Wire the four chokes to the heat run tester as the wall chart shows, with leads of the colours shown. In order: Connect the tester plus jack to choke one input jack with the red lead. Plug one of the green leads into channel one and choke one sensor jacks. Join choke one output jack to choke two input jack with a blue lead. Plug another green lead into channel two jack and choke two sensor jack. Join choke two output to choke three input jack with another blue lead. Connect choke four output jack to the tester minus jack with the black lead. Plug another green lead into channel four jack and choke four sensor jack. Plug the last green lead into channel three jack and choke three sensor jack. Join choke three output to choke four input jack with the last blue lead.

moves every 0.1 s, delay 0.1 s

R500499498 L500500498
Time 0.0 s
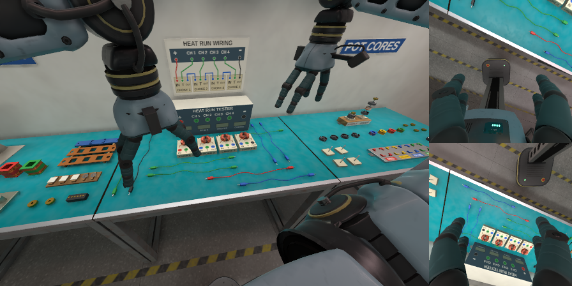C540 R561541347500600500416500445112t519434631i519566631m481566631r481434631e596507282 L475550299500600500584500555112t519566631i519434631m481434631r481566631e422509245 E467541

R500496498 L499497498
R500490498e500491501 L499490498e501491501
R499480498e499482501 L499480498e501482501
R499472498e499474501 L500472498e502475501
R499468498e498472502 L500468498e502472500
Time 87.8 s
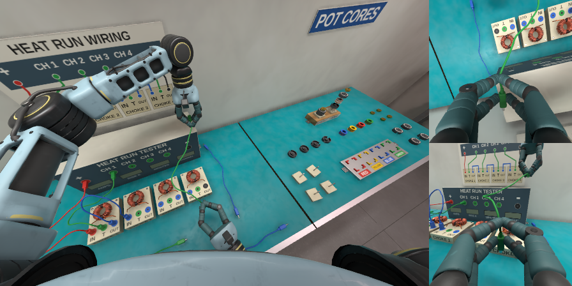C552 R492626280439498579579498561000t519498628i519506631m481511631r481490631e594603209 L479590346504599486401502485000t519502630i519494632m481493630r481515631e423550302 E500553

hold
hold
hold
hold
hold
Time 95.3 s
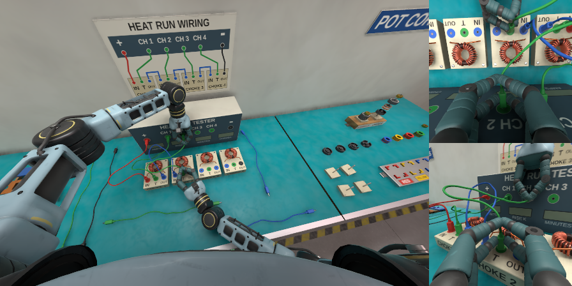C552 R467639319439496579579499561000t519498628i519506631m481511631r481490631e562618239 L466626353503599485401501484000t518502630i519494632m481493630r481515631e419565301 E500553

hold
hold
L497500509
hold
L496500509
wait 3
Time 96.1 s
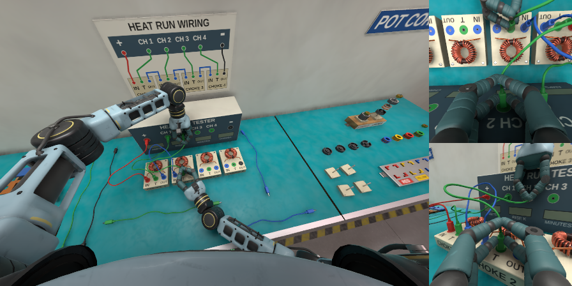C552 R467639320439496579579500561000t519498628i519506631m481511631r481490631e562618239 L466626354503599487401500483000t519502630i519494632m481493630r481515631e419565301 E500553

L496500510
hold
hold
R499507502
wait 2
R500503500t499530475i500454450m500451451r500549449 L499499505t500466471i500549446m500544454r500450453
R501499498t499519487i500465471m500461471r500539470 L500498500t500479484i500537468m500533474r500460472
Rt500498499i500492493m500487493r500512492 L501498500t500503497i500508492m500506495r500486493
R501499497t500485503i500511500m500505500r500493499 Lt500517501i500487499m500488501r500504500
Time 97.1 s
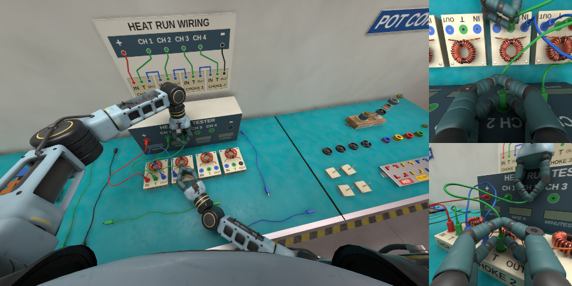C552 R467639319439497579579500561000t519498628i519506631m481511631r481490631e562618237 L466626353503599488401500483000t519502630i519494632m481493630r481515631e418565300 E500553

Rt500484503i500512501m500507500r500492500 Lt500518501i500486500m500486501r500505500
R502499496t500485503m500507500r500492500 L500496501t500513502m500486502r500505500
R507498492t500495501i500506501r500495500 L500489501t500505501m500489501r500504500
R512495485m500501500r500499500 L500479501m500497500
R518489475500496501500t500502500m500499500 L500468501t500499500m500501500
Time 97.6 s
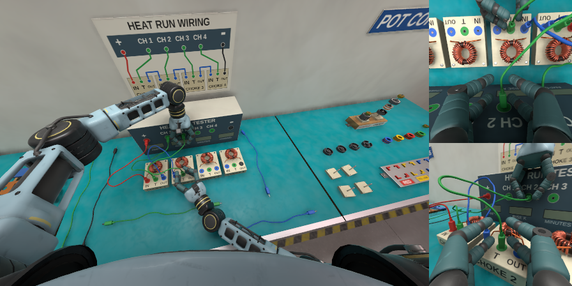C552 R468638316439498579579500561021t519480631i519517631m481519631r481481631e565618233 L467624352503599486401501484024t519521631i519481631m481477631r481521631e418564299 E500553

R521485468500490501500 L501460500m500503500
R522484466498481501500 L501457498e500479504
R521487469495473499500t500498500i500502500m500502500r500498500 L501456497r500499500
R522494476489469495500t500498500m500502500 L504457497501500500500
R522500484484469490500 L508458498504499499500r500498500
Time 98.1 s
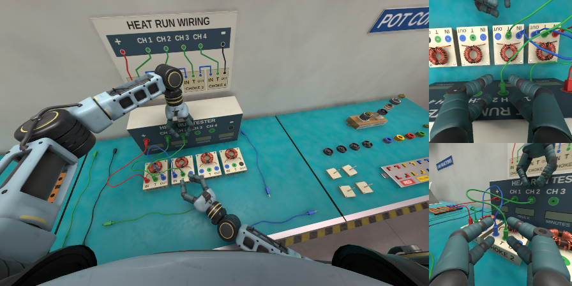C552 R475633304426500567567502574021t519481631i519518631m481519631r481481631e581615230 L467609351503599485401501484024t519520631i519480631m481479631r481522631e418557300 E500553

R522504491480471486500e540479528 L512465498506497498500
R523504496477473484500 L515474499507496497500
R524501500475476481500 L518486499505495498500
R525497502474478479500 L520496499504494499500
R526494503474482477500 L521506499502494501500
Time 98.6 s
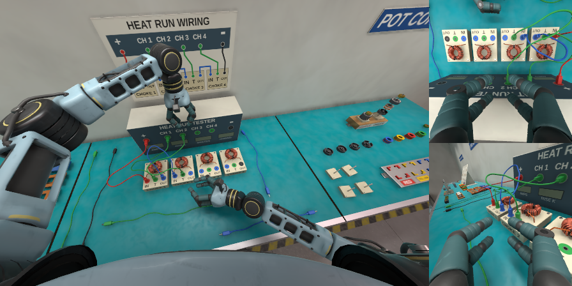C552 R485635300409532525532519593024t519480631i519520631m481520631r481480631e599606245 L472596351506600493402505480024t519520631i519480631m481480631r481520631e418552300 E500553

R526491503474486476500 L521513497500494502500
R524490502474491473500 L521518496499494503500
R522490502474496471500 L521520495499493503500
R518494502476502469500 L521520494500494502500
R514498503479508468500 L520518495500494502500
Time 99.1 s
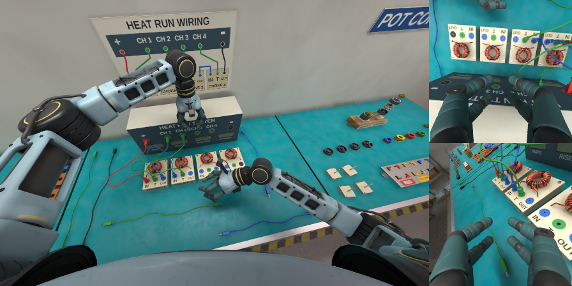C552 R495633300425566493529543586024t519480631i519520631m481520631r481480631e598601261 L481602350503600493404501471024t519520631i519480631m481480631r481520631e424555302 E500553

R509503502483514468500 L518514495501495501500
R504507501487518468500 L517512496501495501500
R500509499491520468500 L515510497502495501500
R497510497495522468500 L514509498502495500500
R496510493498523468500 L513508500502495500500
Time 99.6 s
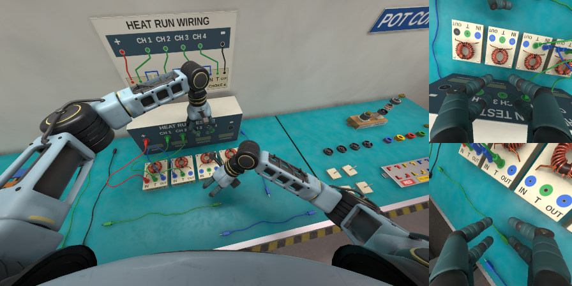C552 R498635300455588488561541568024t519480631i519520631m481520631r481480631e590601271 L488608349502600494407499464024t519520631i519480631m481480631r481520631e429557303 E500553

R494508490501523469500 L512508502502495500500
R495505487503520471500 L510508503501495501500
R495501487505516475500 L508508503501496501500
R497499490504510483500
L502503500
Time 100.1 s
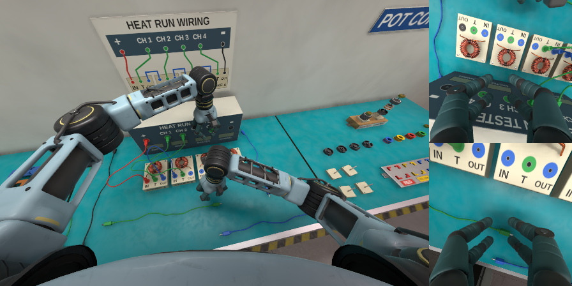C552 R498639296493600496589508545024t519480631i519520631m481520631r481480631e573602279 L493612350501600496409499458024t519520631i519480631m481480631r481520631e434558303 E500553

R500499497501502497500
hold
hold
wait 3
R499500499
hold
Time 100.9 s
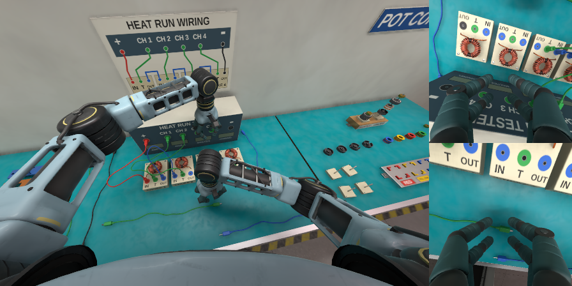C552 R497638295500600499591500540024t519480631i519520631m481520631r481480631e569602280 L494612351501600496410499457024t519520631i519480631m481480631r481520631e434559303 E500553

hold
R500500499
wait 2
B500496497
B501486489
L501500499 B503471477
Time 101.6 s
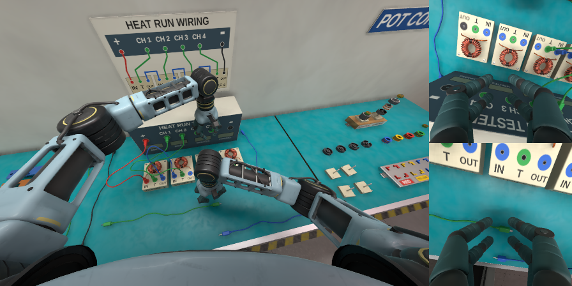C552 R498639295501600499591500540024t519480631i519520631m481520631r481480631e570602280 L494612351501600496410500457024t519520631i519480631m481480631r481520631e435559303 E500553

B503458467
B503449460
B503445456
B504446457
B503453462
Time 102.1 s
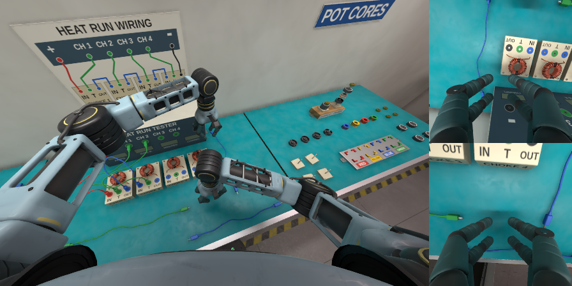C552 R497639295500600498591501540024t519480631i519520631m481520631r481480631e568602279 L493613351501600496410499457024t519520631i519480631m481480631r481520631e433559303 E500553

B502463471
L496499498 B501477481
B501491492
hold
hold
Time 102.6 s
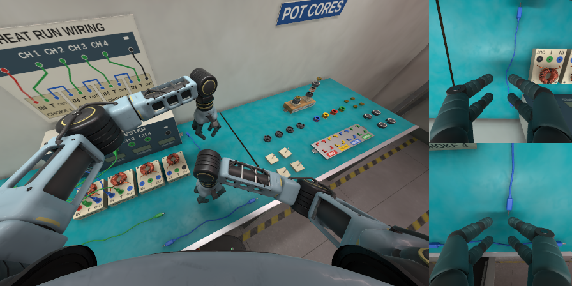C552 R496639295500600499591501541024t519480631i519520631m481520631r481480631e567602280 L492612351500600496410499457024t519520631i519480631m481480631r481520631e432559303 E500553

hold
hold
hold
hold
hold
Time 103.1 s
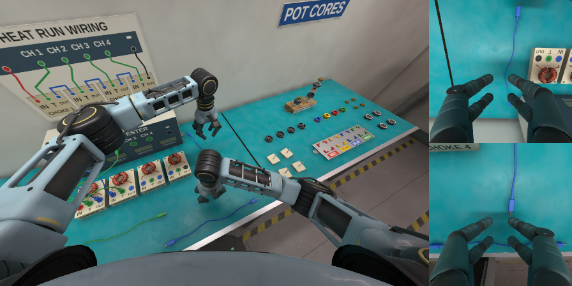C552 R497639295500600499591500541024t519480631i519520631m481520631r481480631e569602280 L493613351501600496410499457024t519520631i519480631m481480631r481520631e434559303 E500553

R499500499501500500500
R500503500507499503500 L498503502
R502505503513497507500 L497507506
R510505510515494513500 L492516514501499501500
R517503518513491517500 L487524521
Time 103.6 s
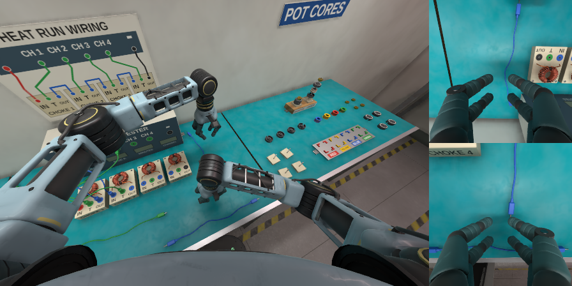C552 R498640297494599509590502543024t519480631i519520631m481520631r481480631e575602278 L492615353501600496410499457024t519520631i519480631m481480631r481520631e435560303 E500553

R517500529501494514500 L483531525502498501500
R510497536490498507500 L481534527502498500500
R496495534486504494500e475488525 L477533525503498500500
R484496524488506484500e452487532 L474530522503499500500
R482502512494505483500 L478528514
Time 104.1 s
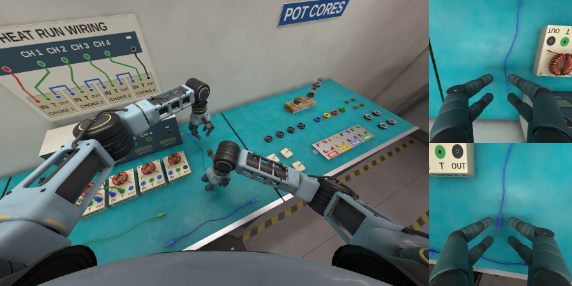C552 R500640308486599502589511545024t519480631i519520631m481520631r481480631e580600279 L485627363500600498411499455024t519520631i519480631m481480631r481520631e438563303 E500553

R488509504498503488500 L485524507502501500500
R496509500501502494500 L493516501
L499508499
R501502499
hold
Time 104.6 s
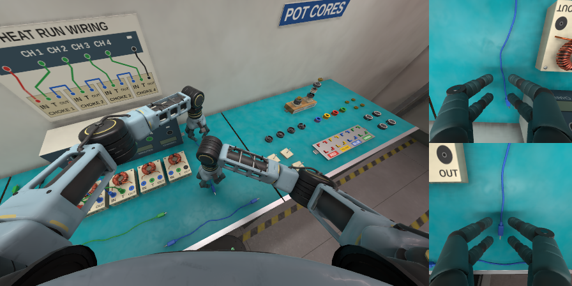C552 R497642311500600500591500541024t519480631i519520631m481520631r481480631e569598285 L480635366500600500411500455024t519520631i519480631m481480631r481520631e439567302 E500553

hold
hold
R500507500500501500500
R501514500500503500500
R501519501500504500500
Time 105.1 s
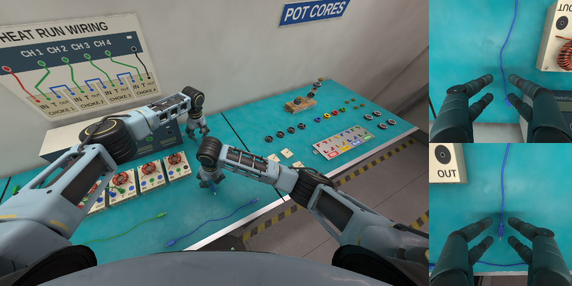C552 R497644311500600500592500540024t519480631i519520631m481520631r481480631e568598284 L481635366500600500411500455024t519520631i519480631m481480631r481520631e439567302 E500553

R500519501500504500500
R500518500
R500515499t500505500i500495500m500495500r500505500
R501510499501501500500
R501505500t500505500i500495500m500495500
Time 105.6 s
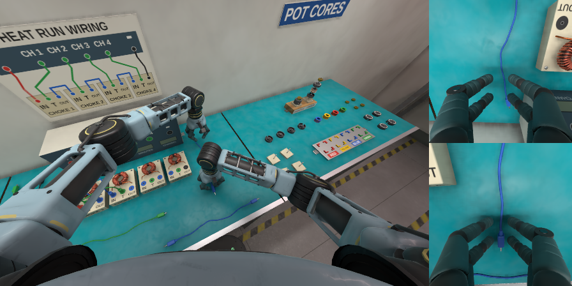C552 R497651311500600499593500537019t519482631i519518631m481518631r481482631e568600283 L481635366500600500411500455024t519520631i519480631m481480631r481520631e439567302 E500553

Rt500506500i500495500m500495500r500505500
R500501499t500505500i500495500m500495500r500505500
Rt500506500i500495500m500495500r500505500
Rt500506500i500495500m500500499r500499500
Rt500506500i500495500m500500499r500499500
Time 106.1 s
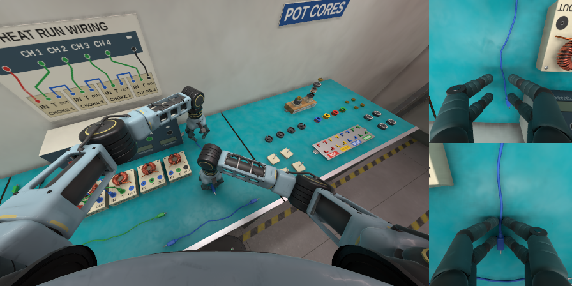C552 R497652311500600500593500536004t519490631i519511631m481513632r481487631e568600282 L481635366500600500411500455024t519520631i519480631m481480631r481520631e439567302 E500553

Rt500506500i500495500
Rt500506500i500494500
Rt500507499i500493499m500501500
Rt500504499i500491499
Rt500519490i500473485m500478490r500524489
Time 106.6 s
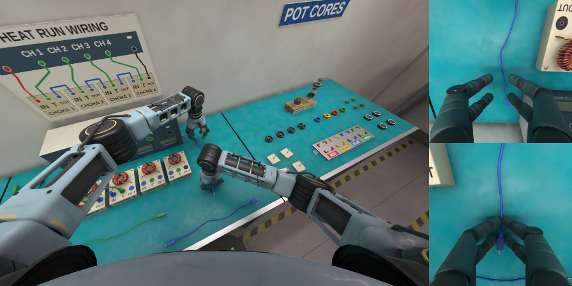C552 R497652311500600501593500536000t519494633i519509633m481515631r481486631e568600282 L481635366500600500411500455024t519520631i519480631m481480631r481520631e439567302 E500553

Rt500532477i500456463m500458471r500542470
Rt500541463i500449440m500451451r500549450
hold
Rt500538466i500451442m500452452 L499499498
R502496494 L497498494
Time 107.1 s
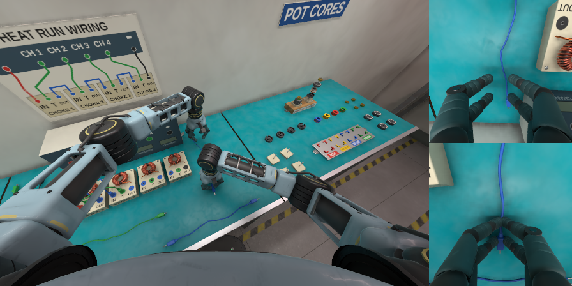C552 R497652311500600500593500536000t519498631i519506632m481511630r481489630e568600282 L481635366500600500411500455024t519520631i519480631m481480631r481520631e439567302 E500553

R505491487 L494497487
R509488477 L492499482
R512489468 L491504480
R515492461e521504489 L492510481
R516494457499500500500 L494514483
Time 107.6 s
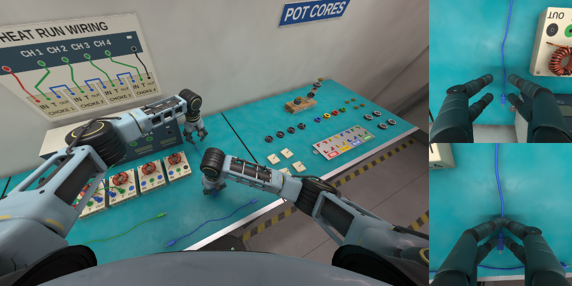C552 R501649304500600501593500536000t519498631i519506632m481511630r481489630e572601280 L478635361500600500411500455024t519520631i519480631m481480631r481520631e432568301 E500553

R517496454i500451443 L494517485
R517497454 L495518487
R514498464 L496514490500499500500
R508498478
hold
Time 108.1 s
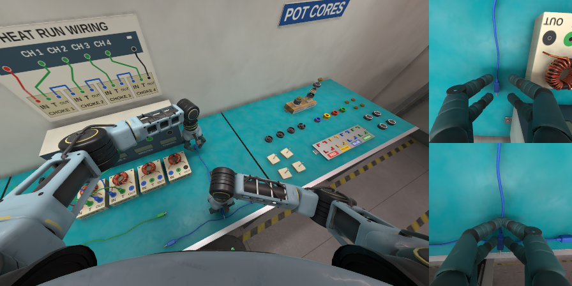C552 R507647287500600500593500536000t519498631i519506632m481511630r481489630e581604274 L476642356500600500411500455024t519520631i519480631m481480631r481520631e426571299 E500553

hold
hold
R500500499
hold
hold
L506507498500503500500e508500502
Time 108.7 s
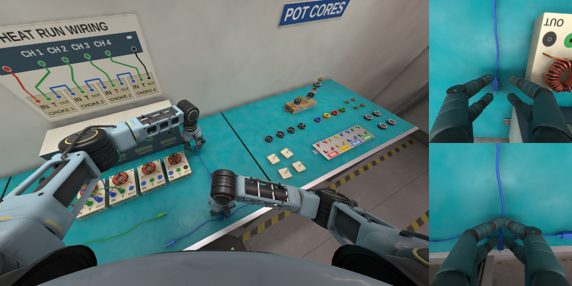C552 R507647286500600500593500536000t519498630i519506632m481511630r481489630e582604273 L476643355500600500411500454024t519520631i519480631m481480631r481520631e426572299 E500553

L511514498500505500500
L511519498500505500500
L508520498
L503518499
L501515498t500495500i500505500m500505500r500495500
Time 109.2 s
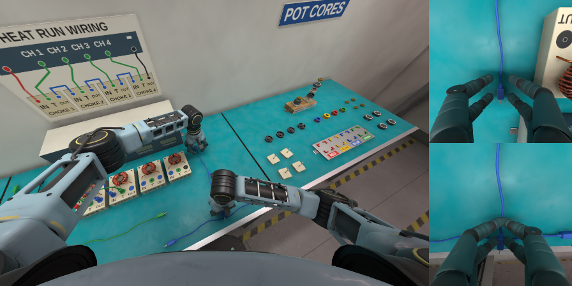C552 R507647286500600500593500536000t519498630i519506632m481511630r481489630e581604273 L479649355500600500409500459024t519520631i519480631m481480631r481520631e430573299 E500553

L500510499
L500506499t500495500i500505500r500495500
Lt500495500i500505500m500505500r500495500
Lt500495500i500505500m500505500r500495500
Lt500495500i500505500r500495500
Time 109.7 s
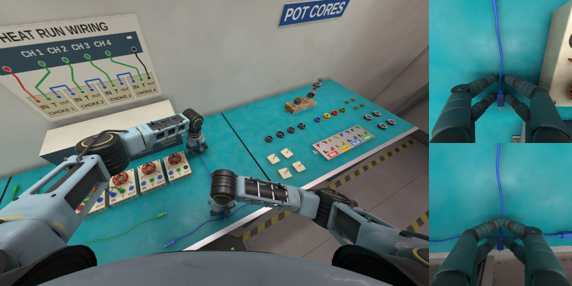C552 R507647286500600500593500536000t519498630i519506632m481511630r481489630e581604273 L479653355500600500409500459010t519513631i519487631m481486631r481514631e432575299 E500553

Lt500495500i500505500m500499500r500499500
Lt500495500i500505500m500499500
Lt500495500i500505500
Lt500495500i500505500m500501500
Lt500494500i500506500
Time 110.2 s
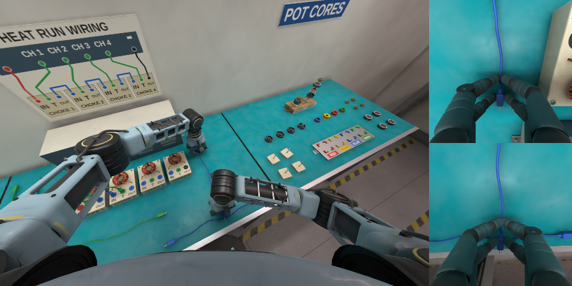C552 R507647286500600500593500536000t519498630i519506632m481511630r481489630e581604273 L479652355500600500409500459000t519507632i519491632m481485631r481513631e432575299 E500553

Lt500493499i500507499
Lt500489494i500516492m500514494r500486494
Lt500473483i500538473m500536478r500464478
Lt500463469i500550449m500548456r500452456
Lt500461465i500551442m500549450r500450449
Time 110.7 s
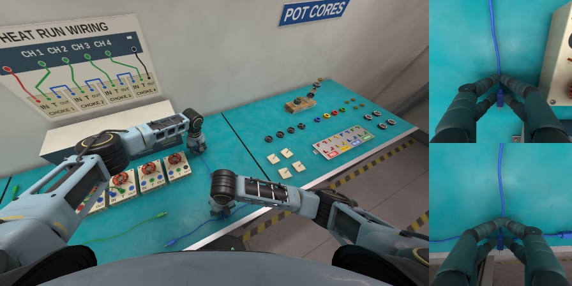C552 R507647286500600500593500536000t519498630i519506632m481511630r481489630e581604273 L479652355500600500409500459000t519505632i519493632m481488631r481511631e432575299 E500553

R500497499 L499498499t500463467i500549443r500451449
R500488499 L499488499
R501479501501499502500 L501478498500499499500
R505479510502493508500 L505470495502496495500
R511484520504486515500 L510469491503493490500
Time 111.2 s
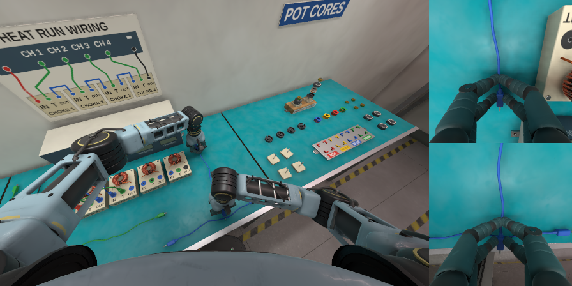C552 R507643286499600500593501537000t519498630i519506632m481511630r481489630e582604273 L479648355501600500409501458000t519503630i519494632m481489631r481510631e431574299 E500553

R520491529507479521500e554476491 L514471488506490485500
R528495533509474523500e563469483 L518475486507488480500e463499488
R537496534510471522500e565462477 L520477485509487475500
R544495534511471521500 L522480483510487471500
R549494531510474520500 L522482482511488468500
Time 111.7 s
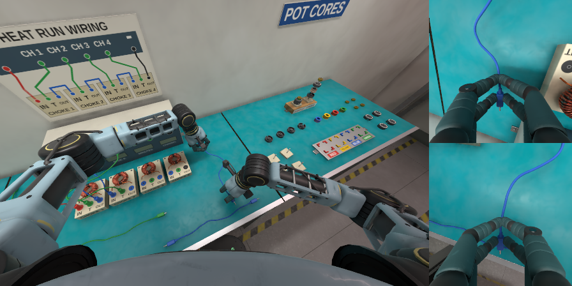C552 R518640300467594504569522569000t519498630i519506632m481511630r481489630e606590267 L487636350529595514422532446000t519503630i519494632m481489631r481510631e413573293 E500553

R550493529510479520500 L522485481511489465500
R546491528509485520500 L522488480511490463500
R540489528509491521500 L520490479511490462500
R532488529509496522500 L517492476510490461500
R524487529510501523500 L513493472509490460500
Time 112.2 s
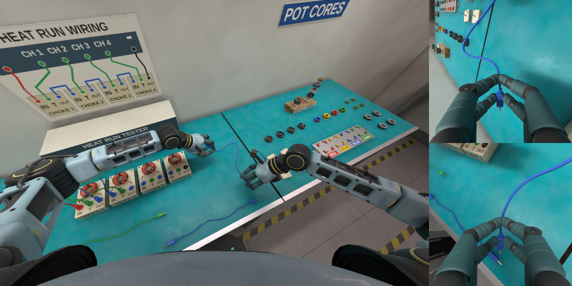C552 R535636311442582504546528584000t519498630i519506632m481511630r481489630e620578257 L496631344563570533453568444000t519503630i519494632m481489631r481510631e402580282 E500553

R514487530511506523500 L508493468507490460500
R506488529512510523500 L504493466506489461500
R498491528513514522500 L499494464504486462500
R492495526513516521500 L494494464502484462500
R487499522513519519500 L489494464500482463500
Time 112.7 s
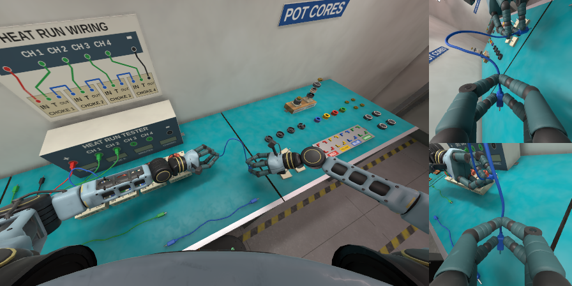C552 R538631324421557523546530584000t519498630i519506632m481511630r481489630e622575251 L500628331583525549506585447000t519503630i519494632m481489631r481510631e394590264 E500553

R483502518513521516500 L484494466498480464500
R479505512513522514500 L481495468496478466500
R477506507512523511500 L478497471494476467500
R476505501512524509500 L476499474492474469500
R476503497513525506500 L475501476491473470500
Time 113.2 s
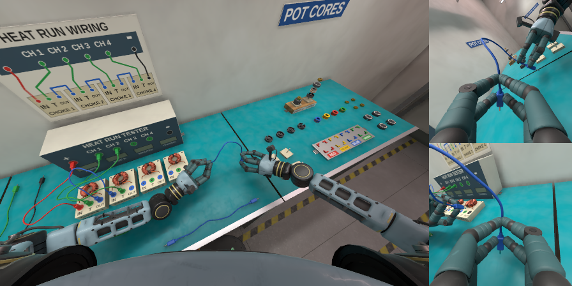C552 R530632332425531558565526571000t519498630i519507632m481511630r481489630e616589243 L492624318565488575564563455000t519502630i519494632m481489631r481510631e395599243 E500553

R477499493514526504500 L475503477490472472500
R478495489514526502500e465536466 L476504478490471473500
R479490485515527499500 L479505479489470474500
R480486481515527496500 L481504480488470475500
R479482477516527493500 L485504480488469475500e536518468
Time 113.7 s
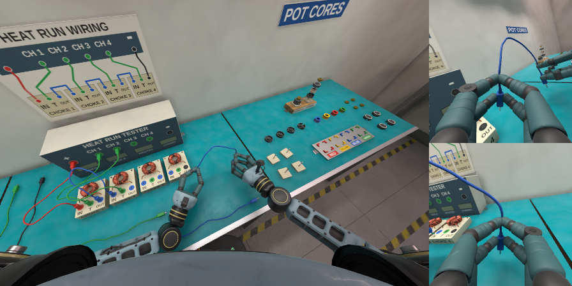C552 R523631329448516584585517549000t519498630i519507632m481511630r481489630e606601233 L483624311529482594593530477000t519502630i519494632m481489631r481510631e402605231 E500553

R477478474516525491500 L489502481488469477500
R474476473515522490500 L493501483489471479500
R474477476512517489500 L497499487491476483500
R481484483508511492500 L499500492494484489500
L500500496
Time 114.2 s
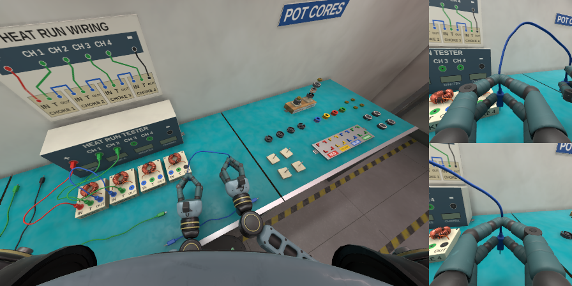C552 R514622320479503598598497521000t519498630i519507632m481511630r481489630e587610220 L478625305486494599599499514000t519502630i519494632m481489631r481510631e417611219 E500553

hold
hold
hold
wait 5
B500500502
L500500500 B498501511
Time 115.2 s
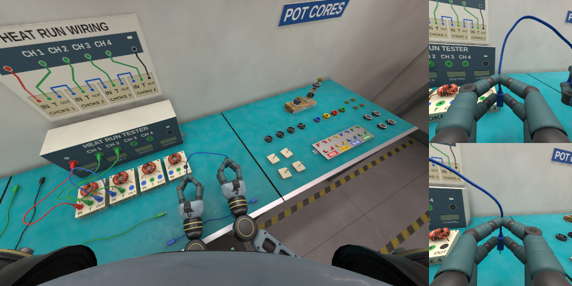C552 R513621318481501598598494519000t519498630i519507632m481511630r481489630e584612219 L478625304482496598598496518000t519502630i519494632m481489631r481510631e421612217 E500553

B495503526
B492504541
L499499499 B489505554
B487506563
L500499499 B486506568
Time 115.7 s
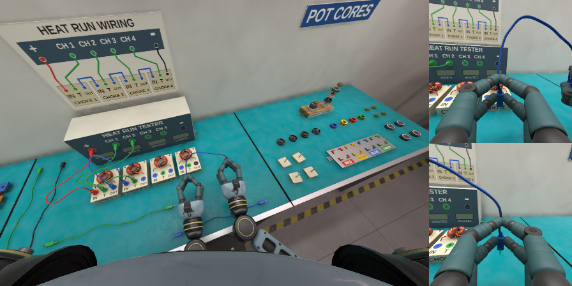C552 R513621318481501598598494519000t519498630i519507632m481511630r481489630e584612218 L478625304482496598598497518000t519502630i519494632m481489631r481510631e421612217 E500553

B487506569
B487506567
B489505559
B491504548
B493503534
